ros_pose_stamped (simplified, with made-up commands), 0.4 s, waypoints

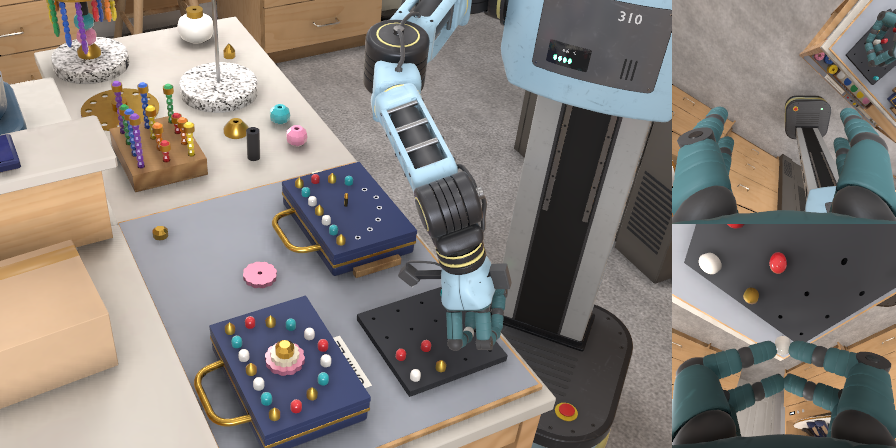R 590 -4 66, -3 34 -94, -99 -10 0, 9, tips 18 -13 109, 19 12 109, -19 6 108, -19 -7 108. L 474 235 343, 0 0 -100, 0 -100 0, 112, tips 19 66 131, 19 -66 131, -19 -66 131, -19 66 131. Base. Camera 1408 129 920, -71 -31 -64, -42 90 3
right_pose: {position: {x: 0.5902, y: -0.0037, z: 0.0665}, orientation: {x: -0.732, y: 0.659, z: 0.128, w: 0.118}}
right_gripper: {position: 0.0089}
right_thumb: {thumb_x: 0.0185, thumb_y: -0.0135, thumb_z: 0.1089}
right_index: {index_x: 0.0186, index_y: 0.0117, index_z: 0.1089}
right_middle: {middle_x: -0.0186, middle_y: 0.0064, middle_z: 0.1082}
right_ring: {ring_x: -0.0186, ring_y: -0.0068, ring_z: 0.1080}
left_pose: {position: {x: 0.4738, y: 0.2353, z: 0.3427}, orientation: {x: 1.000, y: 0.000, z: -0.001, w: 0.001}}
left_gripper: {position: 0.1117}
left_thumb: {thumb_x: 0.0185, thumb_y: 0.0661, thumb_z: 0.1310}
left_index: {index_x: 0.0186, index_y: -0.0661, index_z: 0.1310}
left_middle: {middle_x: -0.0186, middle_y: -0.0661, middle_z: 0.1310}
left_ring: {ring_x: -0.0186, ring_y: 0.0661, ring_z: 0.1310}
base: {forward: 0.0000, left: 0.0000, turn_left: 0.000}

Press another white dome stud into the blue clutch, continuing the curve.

right_pose: {position: {x: 0.5280, y: -0.0669, z: 0.1060}, orientation: {x: -0.755, y: 0.632, z: 0.134, w: 0.112}}
right_gripper: {position: 0.0000}
right_thumb: {thumb_x: 0.0184, thumb_y: -0.0108, thumb_z: 0.1074}
right_index: {index_x: 0.0186, index_y: 0.0072, index_z: 0.1059}
right_middle: {middle_x: -0.0186, middle_y: 0.0039, middle_z: 0.1062}
right_ring: {ring_x: -0.0186, ring_y: -0.0038, ring_z: 0.1060}
left_pose: {position: {x: 0.4737, y: 0.2347, z: 0.3429}, orientation: {x: 1.000, y: 0.000, z: -0.001, w: 0.001}}
base: {forward: 0.0001, left: 0.0000, turn_left: 0.000}
